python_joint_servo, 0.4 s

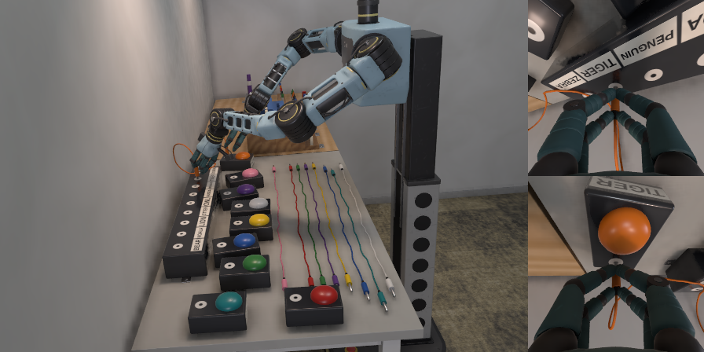R joints 84 62 -122 104 32 -38 -11, 538 -304 93, 59 0 -81, 0 100 0, 0, tips 19 -6 130, 19 6 130, -19 9 131, -19 -9 131. L joints 55 8 -66 62 40 -56 -68, 627 -25 117, 48 -28 -83, 50 87 -1, 0, tips 19 5 131, 19 -6 131, -19 -10 131, -19 8 131. Torso joints 842. Base. Camera 374 1531 705, 2 -92 -38, -100 1 -8
right.servo_j([1.469, 1.074, -2.123, 1.811, 0.560, -0.662, -0.193])
right.gripper.move(0.000)
right.move_thumb(0.019, -0.006, 0.130)
right.move_index(0.019, 0.006, 0.130)
right.move_middle(-0.019, 0.009, 0.131)
right.move_ring(-0.019, -0.009, 0.131)
left.servo_j([0.956, 0.139, -1.160, 1.091, 0.698, -0.971, -1.190])
left.gripper.move(0.000)
left.move_thumb(0.019, 0.005, 0.131)
left.move_index(0.019, -0.006, 0.131)
left.move_middle(-0.019, -0.010, 0.131)
left.move_ring(-0.019, 0.008, 0.131)
torso.move(0.842)
base.move(0.000, 0.000, 0.000)

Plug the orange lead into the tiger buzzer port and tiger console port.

right.servo_j([1.413, 1.033, -2.118, 1.746, 0.523, -0.628, -0.154])
right.move_thumb(0.019, -0.002, 0.128)
right.move_index(0.019, -0.001, 0.127)
right.move_middle(-0.019, 0.000, 0.127)
right.move_ring(-0.019, 0.001, 0.127)
left.servo_j([0.941, 0.104, -1.169, 0.999, 0.699, -0.913, -1.221])
left.move_thumb(0.019, 0.000, 0.129)
left.move_index(0.019, 0.003, 0.127)
left.move_middle(-0.019, 0.001, 0.126)
left.move_ring(-0.019, -0.003, 0.127)
